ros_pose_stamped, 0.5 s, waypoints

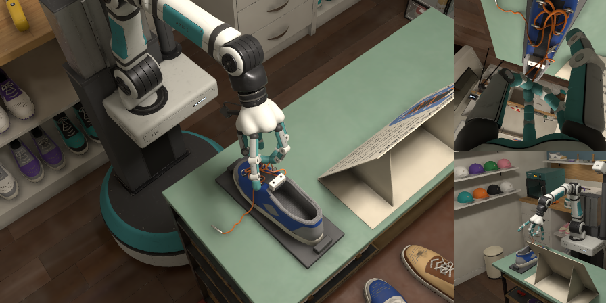R 635 4 197, 47 -14 -87, 62 76 21, 0, tips 0 -6 135, 89 -29 145, 4 4 136, -7 4 134, -89 -29 145. Base. Camera 1087 -420 1114, -48 33 -81, 66 75 -8
pose: {position: {x: 0.6354, y: 0.0044, z: 0.1975}, orientation: {x: 0.349, y: 0.902, z: 0.019, w: 0.254}}
gripper: {position: 0.0000}
thumb: {thumb_x: 0.0000, thumb_y: -0.0063, thumb_z: 0.1351}
index: {index_x: 0.0892, index_y: -0.0291, index_z: 0.1448}
middle: {middle_x: 0.0040, middle_y: 0.0041, middle_z: 0.1357}
ring: {ring_x: -0.0069, ring_y: 0.0045, ring_z: 0.1338}
little: {little_x: -0.0888, little_y: -0.0291, little_z: 0.1453}
base: {forward: 0.0000, left: 0.0000, turn_left: 0.000}

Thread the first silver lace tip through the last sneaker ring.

pose: {position: {x: 0.6388, y: -0.0013, z: 0.1938}, orientation: {x: 0.389, y: 0.878, z: 0.038, w: 0.274}}
thumb: {thumb_x: 0.0000, thumb_y: 0.0046, thumb_z: 0.1255}
index: {index_x: 0.0889, index_y: -0.0290, index_z: 0.1449}
middle: {middle_x: -0.0038, middle_y: -0.0046, middle_z: 0.1277}
ring: {ring_x: 0.0010, ring_y: -0.0011, ring_z: 0.1270}
little: {little_x: -0.0885, little_y: -0.0290, little_z: 0.1454}
base: {forward: 0.0000, left: 0.0001, turn_left: 0.000}
